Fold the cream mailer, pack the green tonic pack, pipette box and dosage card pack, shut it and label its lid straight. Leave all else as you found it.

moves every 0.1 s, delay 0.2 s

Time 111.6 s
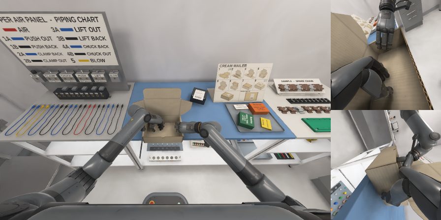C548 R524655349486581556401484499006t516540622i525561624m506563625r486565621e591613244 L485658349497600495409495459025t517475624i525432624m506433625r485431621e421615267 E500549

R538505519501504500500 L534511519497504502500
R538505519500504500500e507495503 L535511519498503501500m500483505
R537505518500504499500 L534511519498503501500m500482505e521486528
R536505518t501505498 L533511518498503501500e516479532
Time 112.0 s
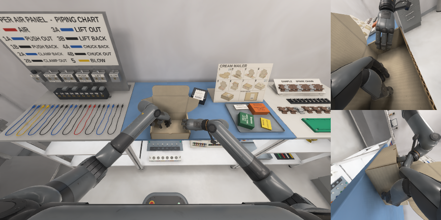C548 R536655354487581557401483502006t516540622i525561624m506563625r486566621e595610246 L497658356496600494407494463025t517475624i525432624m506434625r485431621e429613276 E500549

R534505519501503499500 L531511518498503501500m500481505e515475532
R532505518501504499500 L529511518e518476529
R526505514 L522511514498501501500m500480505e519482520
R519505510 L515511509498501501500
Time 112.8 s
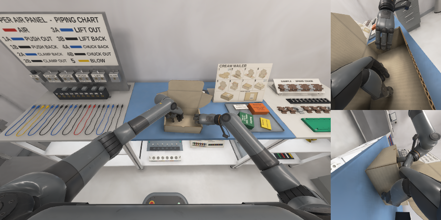C548 R556655364491581558402484507006t516539622i525561624m506562625r486565621e599606251 L517658368496600495406495467025t517475624i525432624m506433624r485431621e443599295 E500549

L500513500m500479505
hold
R501502503500500500500
hold
Rr500498500 Lm500479505
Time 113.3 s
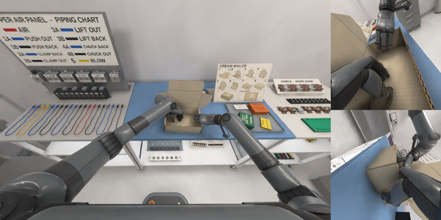C548 R556655364491581558402484507006t516539622i525561624m506562625r486565621e599606251 L517658368497600495406495467026t517475624i525433625m506432624r485431621e443599295 E500549

hold
R501503502 L498514499
Rr500498499 Li500499500m500483505
Rt500505499i500498500m500496499 Lm500484505
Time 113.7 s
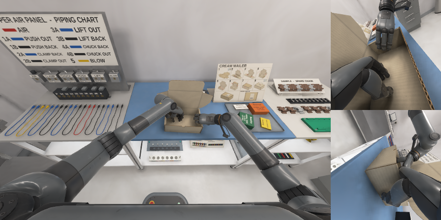C548 R556655364490581557402484507006t516539622i525560624m506562625r486564621e599606251 L517658368497600496406496467028t517475624i525432625m506429625r485431621e442599295 E500549

Rt500502500i500499500m500499500r500499500
Rt500499500i500501500m500501500r500501500 Lm500485505
Ri500501500m500501500r500502500 Lm500486505
Rt500498500i500502500m500502500r500502500
Rt500497500i500503500m500502500r500503500 Lm500487505
Rt500493500i501506500m500505499r500505500
Rt501492500r500502500
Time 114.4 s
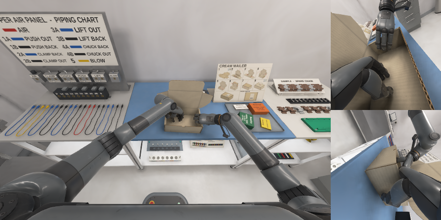C548 R556655364491581558402484507010t515537622i525562624m506564626r486566621e599606251 L517658368497600496406496467028t517475624i525432625m506429625r485431621e442599295 E500549

Rt501493501 Lm500488506
Rt501495501r500499500
R500500502499500499500 Lm500488505
R498487503496500497500
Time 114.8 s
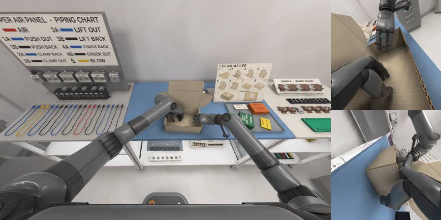C548 R556655364491581558402484507023t516528623i525568624m506568625r485569621e599606251 L518658368497600496406496468027t517475624i525431625m506430625r485431621e442599295 E500549

R497471505492498495500t500499500 Li500501500m500488505
R498461506487497496500
R499461506483498498500t500502500i500499500m500497500r500497500 Lm500488504
R502464506482501501500i500500501m500499500 Lm500489504
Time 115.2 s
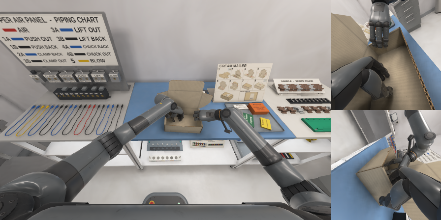C548 R555646364494586550401489506025t517526623i525568624m506568625r485569621e601603254 L518658368497600496405496468027t517475624i525432625m506431625r485431621e442599295 E500549

R505469504482504504500t501511498i500496499m500497499
R507473503483506507500t500499500i500500501m500499500 Lm500489504
R509477502485507509500t501506498i500496499m500497499
R517488505489508510500t500496501i500500501m500500501
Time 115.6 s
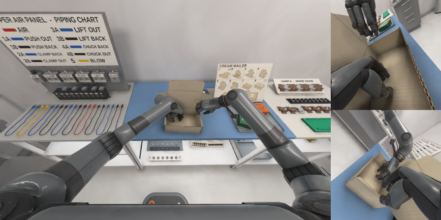C548 R556630364492596526401489512017t517532623i525566624m506566624r486566621e604595265 L518658368497600496405496468027t517475624i525432625m506431625r485431621e442599295 E500549

R527498509493509511500
R536507512496511513500i500501500 Lm500490504
R542511514498513513500
R542513515500513513500
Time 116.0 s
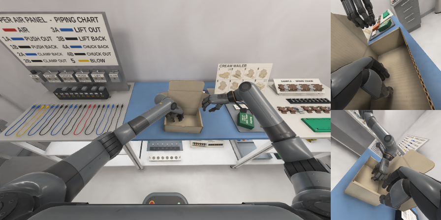C548 R565625365479597514407476527020t517529623i525566625m506566625r486566621e604593268 L518658368497600496405496468027t517475624i525432625m506431625r485431621e443599295 E500549

R537513519501512512500 Lm500490504
R526514529502512509500
R513514539503512507500 Lm500491504
R500513540503510504500
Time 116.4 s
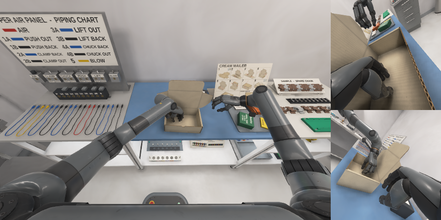C548 R581630372463591520420458543021t517529623i525566624m506566625r486566621e603594268 L517658368497600496405496468027t517475624i525432625m506431625r485431621e442599295 E500549

R489510536503509502500
R479505527502508501500 Li500499500
R473503517500507500500 Lm500491504
R477502498500507499500
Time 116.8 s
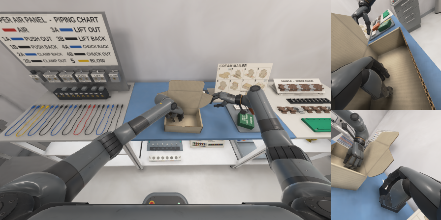C548 R579634389461587530431451554021t517529623i525566624m506566625r486566621e594594279 L518658368497600496405496468026t517475624i525433625m506431625r485431621e442599295 E500549

R485501480500507499500e514518459
R493499465500507500500e519515449
R495497459500507500500
R488492460500509500500
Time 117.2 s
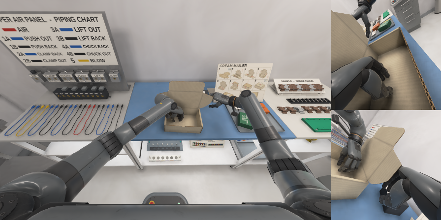C548 R572634381465587533437452561021t517529623i525566624m506566625r486566621e598601264 L518658368497600496405496468027t517475624i525432625m506431625r485431621e442599295 E500549

R475489465501510500500 Lm500491504
R462492478503509501500 Li500499500
R453498492504508503500
R448505504504508504500e465528493
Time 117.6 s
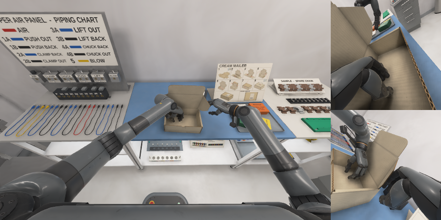C548 R565630367470587539446451568020t517529623i525565624m506566625r486566621e602604247 L517658368497600496405496468026t517475624i525432625m506432624r485431621e442599295 E500549

R447509513505508503500i500501501e451533501
R455508523505510502500
R466505529504510502500 Li500499500
R480503521502506501500m500502500 Lm500492504
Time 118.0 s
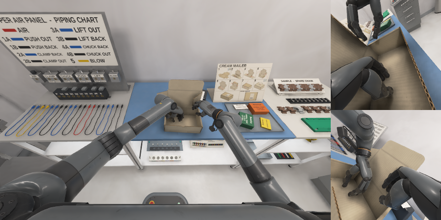C548 R544631369471582549458443571020t517529623i525566625m506564625r486566621e588614242 L517658368497600496405496468027t517475624i525432625m506431624r485431621e442599295 E500549

R493502507
R500500487497499498500m500500499r500502500 Li500501500m500493504
R503497470495497497500t500497500i500502500m500502500r500505500
R504494463492496496500t500492500i501508499m500508500r499507500
